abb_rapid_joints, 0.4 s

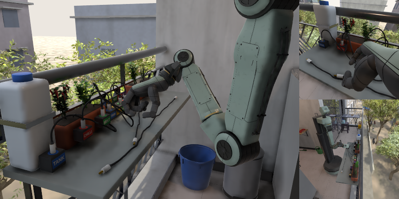R joints 16 -1 135 53 -111 -5, 418 99 78, -22 47 -86, 86 50 5, 12, tips 23 34 129, 23 77 130, 8 52 90, -13 48 80. Torso joints 536. Base. Camera -155 613 371, 68 -68 -28, -70 -71 0
MoveAbsJ [16.1,-0.5,135.5,53.0,-111.1,-5.3], vmax, fine, tool0;
g_MoveTo 11.9;
Set_thumb [22.5,33.6,128.9];
Set_index [23.5,76.8,130.5];
Set_middle [7.9,52.4,89.7];
Set_ring [-13.4,48.4,79.8];
Set_torso [536.4];
Set_base [0.0,0.0,0.0];

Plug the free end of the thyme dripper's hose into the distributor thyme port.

MoveAbsJ [11.1,-1.0,129.2,49.1,-112.0,-15.7], vmax, fine, tool0;
g_MoveTo 10.8;
Set_thumb [22.1,34.3,128.3];
Set_index [23.6,75.4,129.9];
Set_middle [7.5,52.4,89.9];
Set_ring [-13.4,47.9,80.1];
